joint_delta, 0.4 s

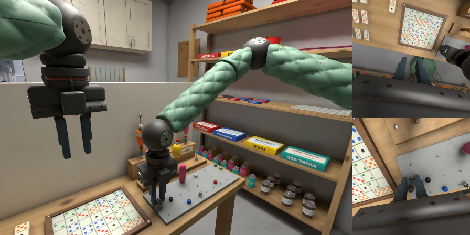R joints 114 2 -118 106 108 -59 95, 594 213 30, 0 0 -100, -4 -100 0, 19. L joints -45 106 62 125 108 -97 52, 568 411 256, 0 0 -100, 5 -100 0, 24. Torso joints 538. Camera 215 438 401, 77 -58 -25, -60 -80 3

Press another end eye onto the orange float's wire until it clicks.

R496498498499496502502500
